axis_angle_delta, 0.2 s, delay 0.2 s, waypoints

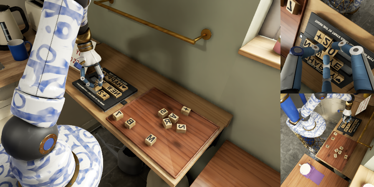R 397 233 71, 0 -34 -94, 0 94 -34, 26, tips 0 -19 144, 20 9 146, -21 9 146. Base. Camera 20 -359 605, 57 51 -65, 69 -72 4

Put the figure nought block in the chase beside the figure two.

position: 0.0 0.0 -0.2; rotation: 0.49 0.34 0.81 0.8; gripper: 1.2; thumb: 0.0 0.0 0.0; index: -0.7 -0.1 -0.2; middle: 0.7 -0.1 -0.2
base: 0.1 0.0 0.0
